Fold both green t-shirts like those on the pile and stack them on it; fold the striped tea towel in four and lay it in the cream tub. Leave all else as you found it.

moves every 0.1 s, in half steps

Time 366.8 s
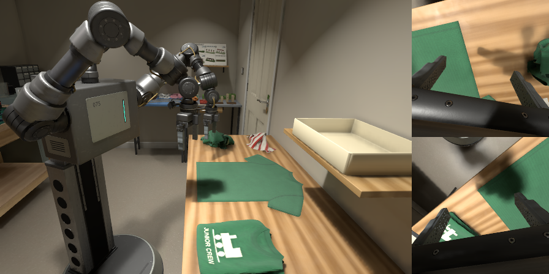C519 R486579455500600500536500593110e434479422 L509602547500600500536500593110e479497589

hold
Re504504492
Re511510483
Re518516473
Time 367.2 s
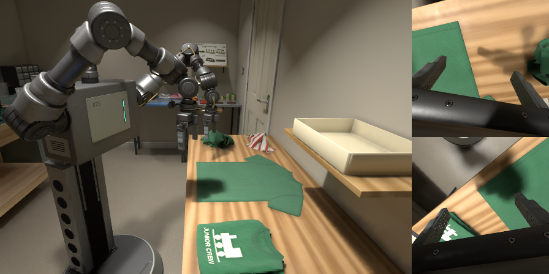C519 R486579455500600500536500593110e435479421 L509602547500600500536500593110e479497589

Re520518471
hold
hold
hold
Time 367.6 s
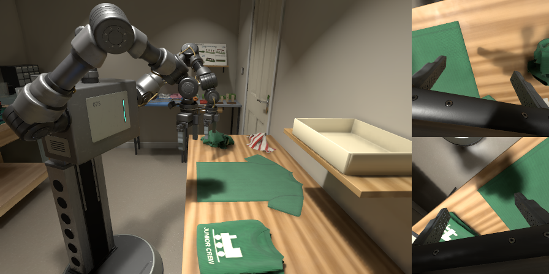C519 R486579455500600500536500593110e438482417 L509602547500600500536500593110e479497589

hold
B508500506
B521500518
B538501532
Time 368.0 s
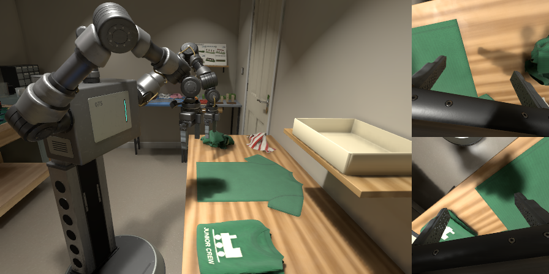C519 R490578457501600500533500594110e442482417 L511601550501600500534500594110e480497590

L508504500 B550502543
B557502548
R504502502 B558503548
B554502545
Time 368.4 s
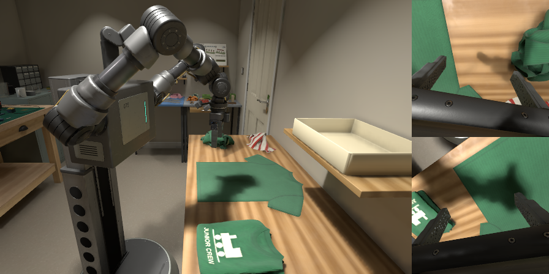C519 R514579464500600500522500597110e471482420 L523602559500600500522500597110e486497596

B543502536
B529501523
hold
R492496498 L494496498
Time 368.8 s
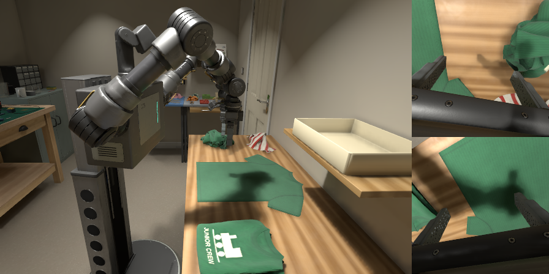C519 R528579471500600500515500599110e488482423 L530603566499600500515500599110e490497600

hold
hold
hold
hold
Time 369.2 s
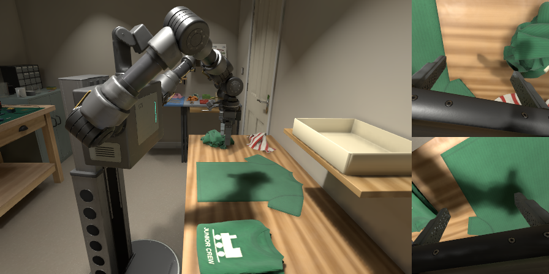C519 R526579470500600500515500599110e487482422 L529602565500600500515500599110e490497599

hold
hold
R496498494500502500500
R501494474500514500500
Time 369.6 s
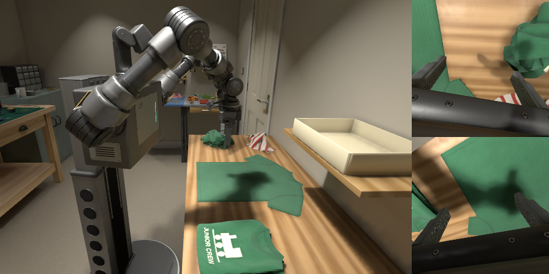C519 R526578470500600500516500599110e487482422 L528602565500600500515500599110e490497599

R505490452500526500500
R506486436500534500500
R502486432500536500500
R502484432500536500500
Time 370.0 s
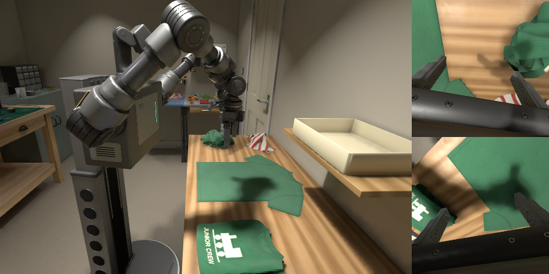C519 R527576458500600500536500593110e487480413 L529602565500600500515500599110e490497599

R502486432500536500500
R504486434500536500500
R504486432500538500500
R504484432500536500500
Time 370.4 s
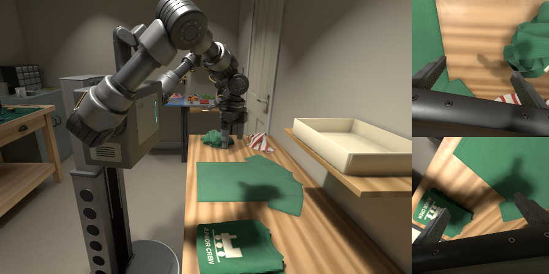C519 R528573446500600500558499582110e485478402 L529602565500600500515500599110e490497599

R504486432500536500500
R504486434498536500500
R504486434498536500500
R504484434500536500500
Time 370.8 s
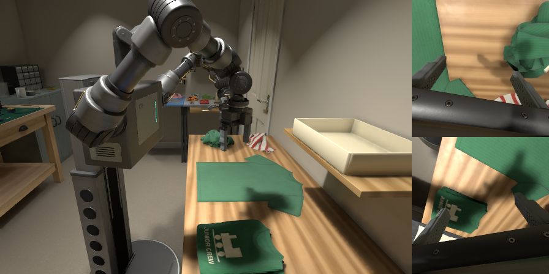C519 R528571433500600500575500566110e483477393 L529602565500600500515500599110e490497599

R502486434500536500500
R502486432500536500500e491508443
R502486432500536500500
R504486432500538500500
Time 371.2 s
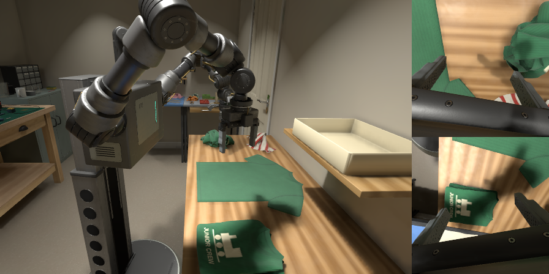C519 R529568421501600501588499547110e481478382 L529602565500600500515500599110e490497599

R506486434500536500500e489510453
R504484434500536502500e491516451
R504486436500534502500e490514455
R502490456500524500500e491506473
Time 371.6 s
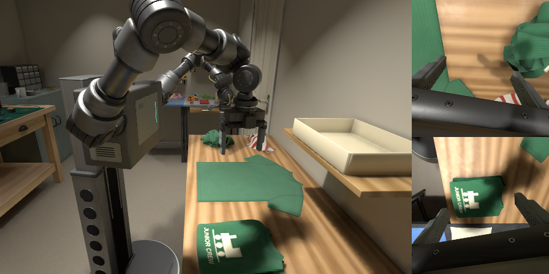C519 R529565409500600501597500525110e478480373 L529602565500600500515500599110e490497599

R501496480e497500490
R498498498498502500500
hold
R500500502
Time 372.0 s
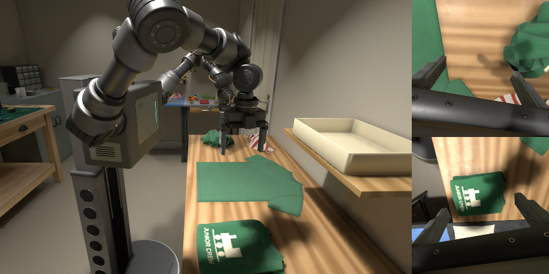C519 R529565407500600500597500523110e478480372 L529602565500600500515500599110e490497599

hold
L500498502
L500496506500502498500
L501494514
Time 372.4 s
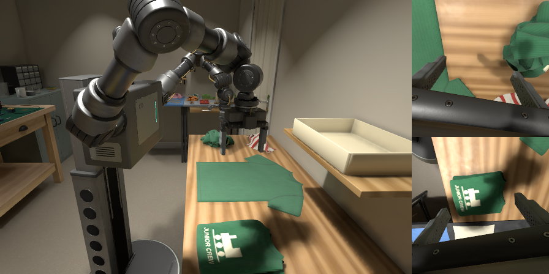C519 R529565407500600500597500523110e478480372 L529602566501600500516500599110e489497600

L501492518498504496500
L503490524498504494500
L502488528498506492500
L500486534498506492500e463500524
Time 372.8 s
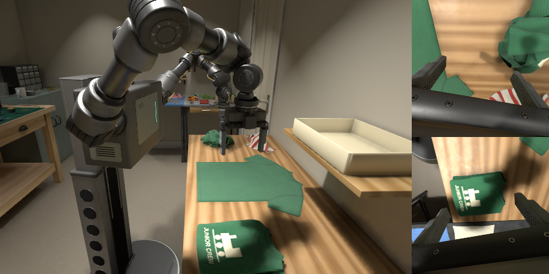C519 R529565407500600500597500523110e478480372 L529600571504600499519500598110e485498603

L500484536496508492500e456502528
L498486538497508490500e452506529
L498488540497510490500
L496490540497512490500
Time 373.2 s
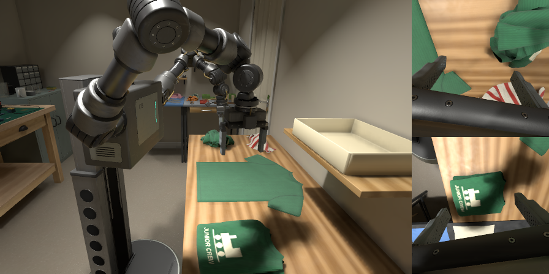C519 R529565407500600500597500523110e478480372 L529597578511599496525501597110e476499609

L496492540495516488500
L494496536495518488500
L494500532495520488500
L494504528495520486500
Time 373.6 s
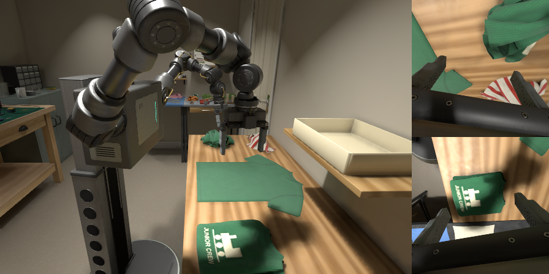C519 R529565408500600500597500523110e478480372 L528597585518598490536503593110e465505617

L495510520493524486500
L497516512493528486500
L500520502493532484500e462564532
L506522492493534482500e470576530
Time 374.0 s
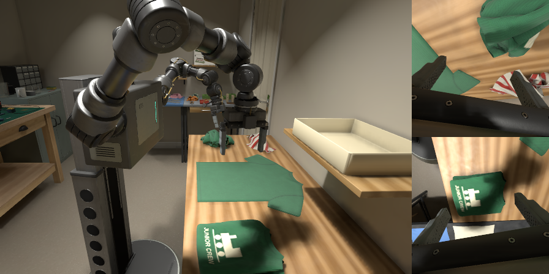C519 R529565407500600500597500523110e478480372 L527600587525595481553503585110e457516624

L511524481491538481500e480584527
L516524471493542482500e493584522
L520524459495544480500e503584516
L527522447495548476500e514582509
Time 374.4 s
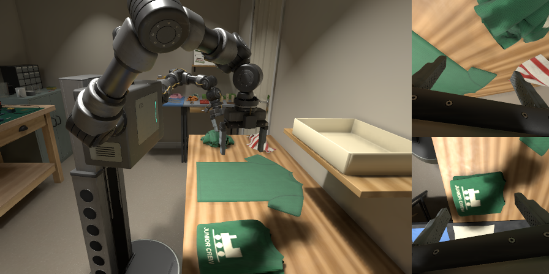C519 R529565408500600500597500523110e478480372 L531604581530590470574498567110e454531628

L532518438497552474500e526580503
L538512428499556474500
L541506420502558472500
Re500500498 L543500412504560470500e561560485
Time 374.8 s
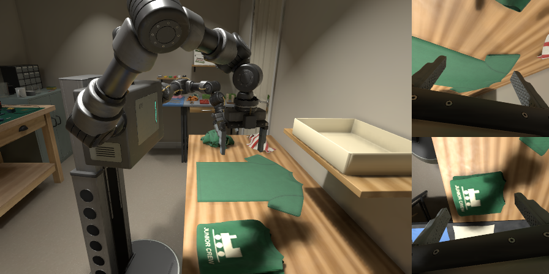C519 R529565407500600500597500523110e478480372 L538606567532585458592484536110e461546628

L545492408508562466500e567546480
L545482404510564465500e576532474
L544476402514568463500e582520469
L543470406516566461500e582510465
